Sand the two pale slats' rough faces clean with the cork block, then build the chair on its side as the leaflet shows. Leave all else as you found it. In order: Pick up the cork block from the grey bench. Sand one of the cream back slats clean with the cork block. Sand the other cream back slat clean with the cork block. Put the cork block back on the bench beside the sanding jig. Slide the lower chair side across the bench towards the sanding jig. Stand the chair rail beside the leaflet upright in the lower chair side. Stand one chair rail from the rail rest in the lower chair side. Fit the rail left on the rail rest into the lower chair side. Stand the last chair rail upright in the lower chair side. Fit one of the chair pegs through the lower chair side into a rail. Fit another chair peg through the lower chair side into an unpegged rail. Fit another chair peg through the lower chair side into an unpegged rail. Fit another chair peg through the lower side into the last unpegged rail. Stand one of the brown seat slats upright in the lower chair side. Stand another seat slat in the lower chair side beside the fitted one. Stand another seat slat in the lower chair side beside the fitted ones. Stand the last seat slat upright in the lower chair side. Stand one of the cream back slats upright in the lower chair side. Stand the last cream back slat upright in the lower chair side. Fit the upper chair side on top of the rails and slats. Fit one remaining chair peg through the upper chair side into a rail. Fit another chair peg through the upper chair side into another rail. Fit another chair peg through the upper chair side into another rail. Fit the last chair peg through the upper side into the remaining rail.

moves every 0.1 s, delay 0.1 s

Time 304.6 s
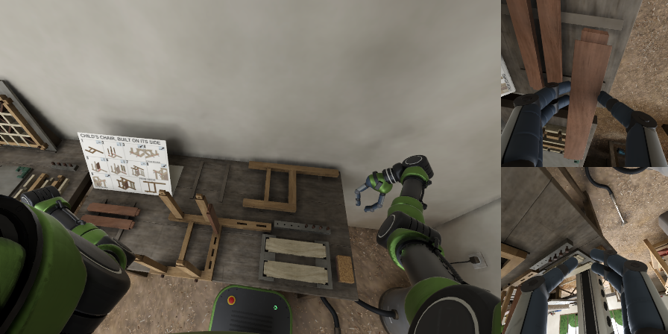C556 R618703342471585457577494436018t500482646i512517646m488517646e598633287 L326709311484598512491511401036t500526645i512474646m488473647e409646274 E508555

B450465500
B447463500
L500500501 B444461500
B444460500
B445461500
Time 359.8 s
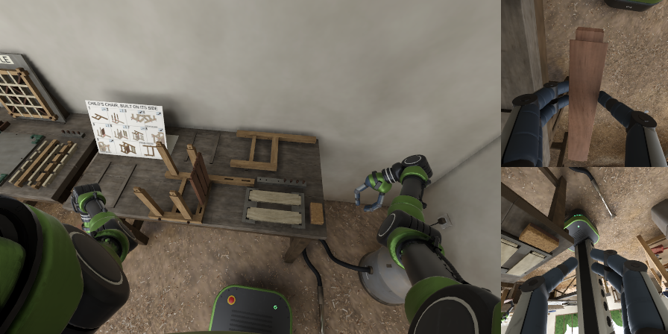C555 R618703343471586457577494436018t500482646i512517646m488517646e597632290 L348731323500600501489501401036t500525644i512473646m488473646e409643287 E508555

B455483500
B462486501
Lt500472489i500527490m500526490 B469489501
B477491500
B486494500
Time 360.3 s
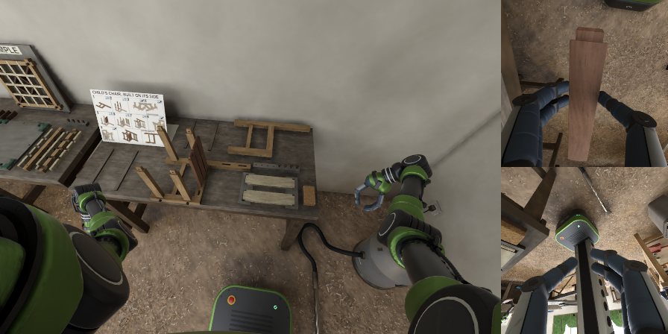C555 R617703344471586457577494436018t500482646i512517646m488517646e597632290 L348731323500600501489501401036t500526644i512473646m488473646e409643287 E508555

B494498500
hold
hold
hold
hold
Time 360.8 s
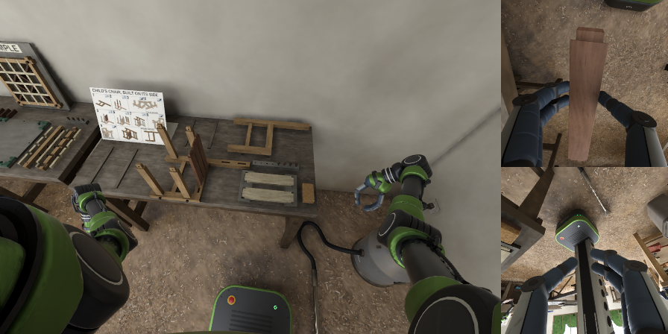C556 R618703343471585457577494436018t500482646i512517646m488517646e597632288 L348732322500600500489500401036t500526644i512473646m488473646e409643285 E508555

hold
hold
hold
hold
hold
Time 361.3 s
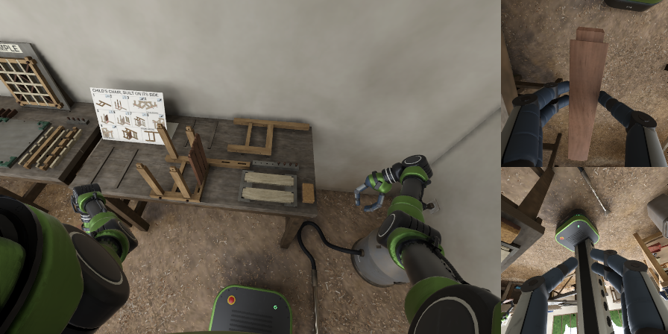C555 R618703343471585457577494436018t500482646i512517646m488517646e597632289 L348731322500600501489501401036t500526644i512473646m488473646e409643286 E508555

L505499495497507500500
L511498490494514500500
L516498486491520500500
L518497486490521501500
L519496486489522501500
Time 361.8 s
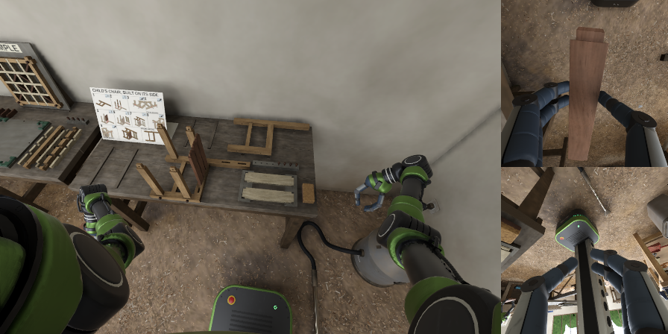C555 R618703343471586457577494436018t500482646i512517646m488517646e597632289 L352731319500600492471492405036t500526644i512473646m488473646e415647283 E508555

L520495487489521502500
L521495487488521502500
L522494488488520503500
L523493489487520503500
L525492490487519504500
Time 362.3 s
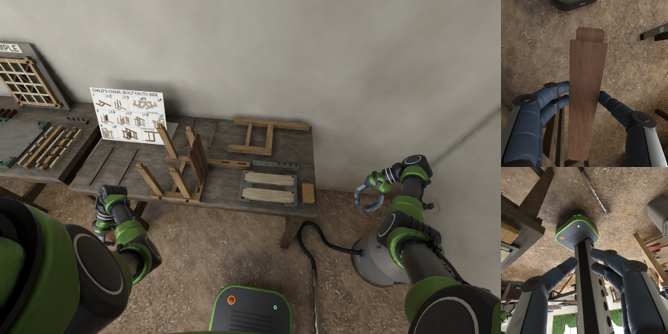C555 R618703343471585457577494436018t500482646i512517646m488517646e597632289 L361729314492597476444475421036t500526644i512473646m488473646e427653277 E508555

L527492492487519505500
L528492493487519506500
L528492496487519507500
L529492497487519507500
L529491499487518507500
